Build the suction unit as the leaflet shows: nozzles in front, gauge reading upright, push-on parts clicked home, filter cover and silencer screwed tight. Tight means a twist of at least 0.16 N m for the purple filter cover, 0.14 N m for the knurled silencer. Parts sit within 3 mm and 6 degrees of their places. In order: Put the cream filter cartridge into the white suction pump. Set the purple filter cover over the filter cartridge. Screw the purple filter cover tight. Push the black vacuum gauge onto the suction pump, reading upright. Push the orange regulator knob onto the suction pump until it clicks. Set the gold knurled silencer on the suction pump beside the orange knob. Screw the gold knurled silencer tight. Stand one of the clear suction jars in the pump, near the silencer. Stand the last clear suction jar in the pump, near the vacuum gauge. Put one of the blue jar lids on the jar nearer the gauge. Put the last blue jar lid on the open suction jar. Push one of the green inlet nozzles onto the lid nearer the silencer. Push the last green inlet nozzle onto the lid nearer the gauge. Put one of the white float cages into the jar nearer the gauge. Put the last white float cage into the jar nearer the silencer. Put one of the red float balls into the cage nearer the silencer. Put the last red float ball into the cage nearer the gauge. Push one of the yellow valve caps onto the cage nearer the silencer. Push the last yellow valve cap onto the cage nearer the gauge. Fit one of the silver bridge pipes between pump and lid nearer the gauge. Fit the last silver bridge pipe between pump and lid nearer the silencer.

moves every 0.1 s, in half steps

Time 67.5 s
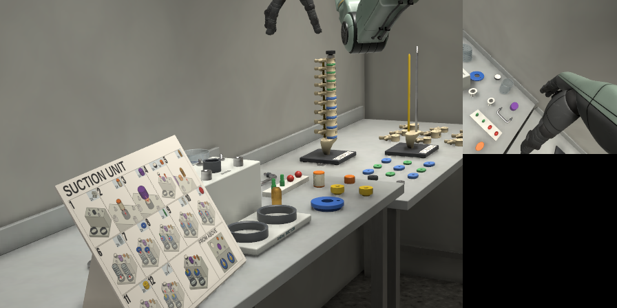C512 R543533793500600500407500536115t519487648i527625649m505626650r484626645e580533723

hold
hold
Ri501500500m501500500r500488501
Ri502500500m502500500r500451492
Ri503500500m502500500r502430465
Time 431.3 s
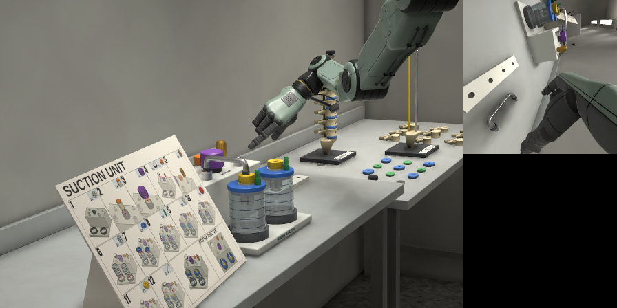C512 R520611791445577534447500415082t520487647i520623649m508553590r487549580e580561715

hold
hold
R500506500e500506500
R499518498e500518500
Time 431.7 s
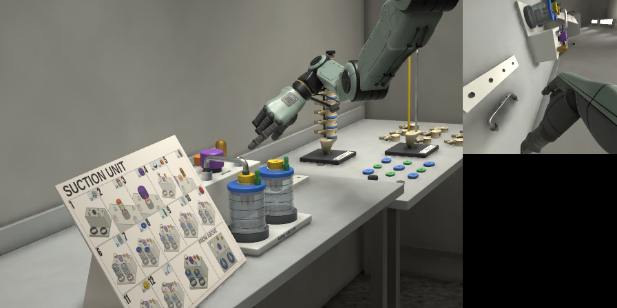C512 R520611791446577534447500415082t520487647i520623649m508553590r487549580e580561715

R499532498e500530500
R500546500e501536502
R500546500e501538502
R500540500e501538502
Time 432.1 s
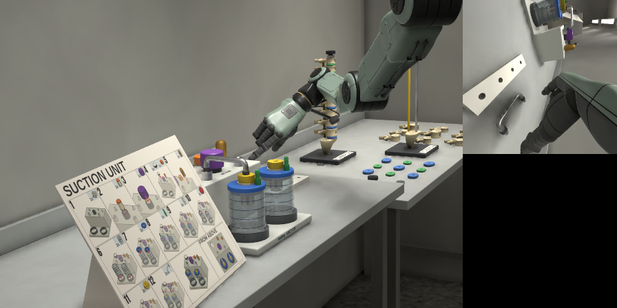C512 R520620791445577534447500415082t520487647i520623649m508553590r487549580e580569715

R500534500e500538500
R500536500e501538502
R500538500e500538500
R500532500e500538500
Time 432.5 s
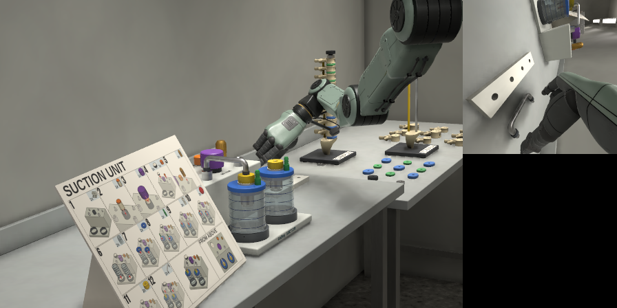C512 R520629791446577534447500415082t520487647i520623649m508553590r487549580e580577715

R500516500e500532500
hold
hold
hold
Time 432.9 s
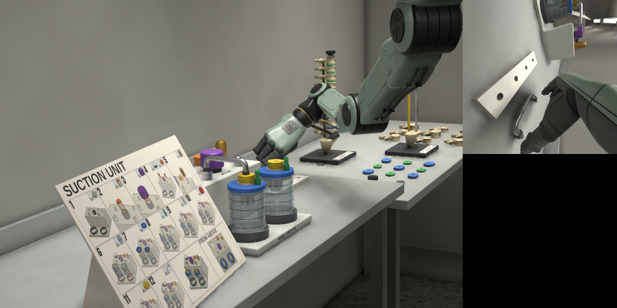C512 R520631791445577534447500415082t520487647i520623649m508553590r487549580e580581715

hold
hold
hold
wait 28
R500510500
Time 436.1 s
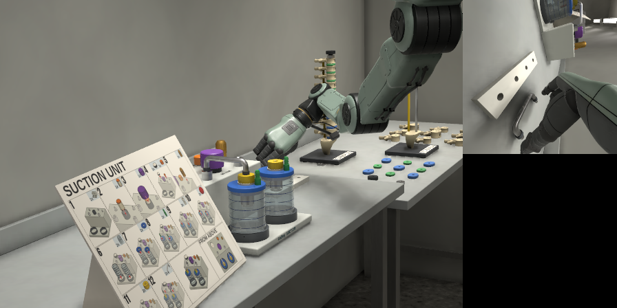C512 R520631791446577534447500415082t520487647i520623649m508553590r487549580e580581715

R500522500501498502500
R498528501
R500530503
R500526500
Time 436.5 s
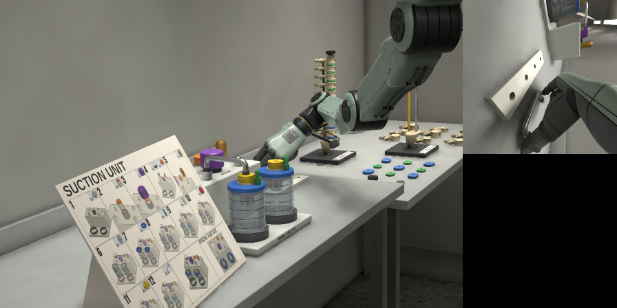C512 R520638791445576534448500415082t520487647i520623649m508553590r487549580e579580716

R502518499
hold
R500502500i500503499
hold
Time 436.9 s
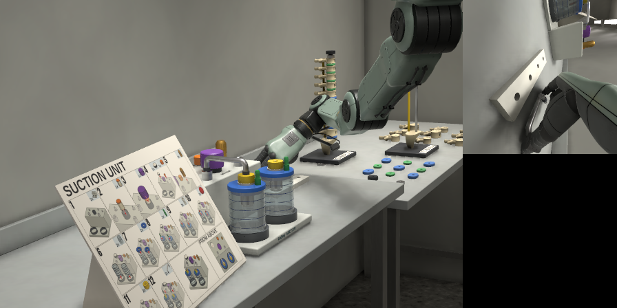C512 R520639791445576534448500415082t519487647i519624649m508553590r487549580e580579717

R500502500i501503499
hold
Rt501500500
Ri501503499
hold
Rt502500500
hold
Rt502501500
Rt503503500i502503499
Rt503505501
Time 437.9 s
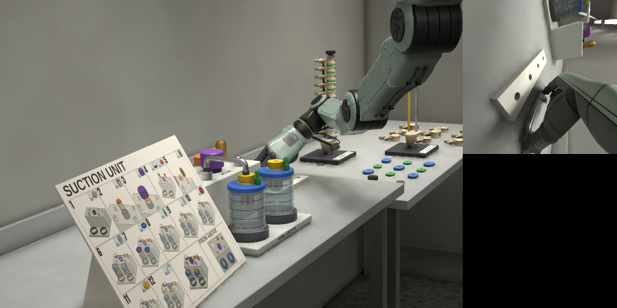C512 R520639791445576534448500415082t519487647i519624649m508553590r487549580e580579717

hold
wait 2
Ri501504499
hold
hold
